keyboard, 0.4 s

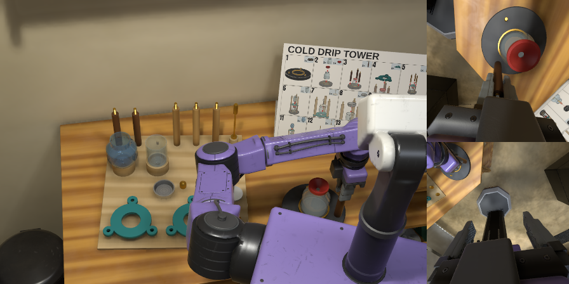R 444 968 777, 0 100 0, 96 0 -28, 94. L 354 1255 976, 0 100 0, -16 0 99, 19. Base. Camera 1377, 2 74 67, 100 -2 0

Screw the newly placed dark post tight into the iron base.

L> q10 z10
